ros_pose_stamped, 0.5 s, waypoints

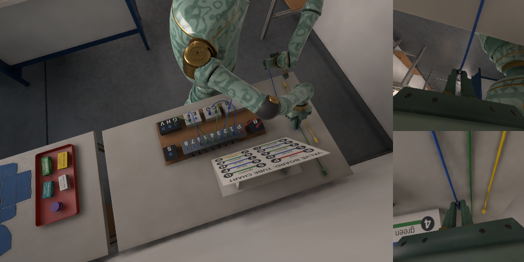R 572 -153 851, 34 -37 -87, 73 68 -1, 12. L 309 127 905, -40 43 -81, -73 -68 0, 12. Base. Camera 302 -659 1801, -20 27 -94, 90 42 -7
right_pose: {position: {x: 0.5722, y: -0.1530, z: 0.8508}, orientation: {x: 0.383, y: 0.887, z: -0.105, w: 0.236}}
right_gripper: {position: 0.0116}
left_pose: {position: {x: 0.3094, y: 0.1270, z: 0.9052}, orientation: {x: -0.872, y: 0.380, z: 0.285, w: 0.124}}
left_gripper: {position: 0.0116}
base: {forward: 0.0000, left: 0.0000, turn_left: 0.000}

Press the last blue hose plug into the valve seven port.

right_pose: {position: {x: 0.5757, y: -0.1548, z: 1.0364}, orientation: {x: 0.485, y: 0.850, z: 0.040, w: 0.203}}
right_gripper: {position: 0.0003}
left_pose: {position: {x: 0.3098, y: 0.1183, z: 1.0632}, orientation: {x: -0.882, y: 0.431, z: 0.191, w: 0.012}}
left_gripper: {position: 0.0000}
base: {forward: 0.0001, left: 0.0001, turn_left: 0.000}
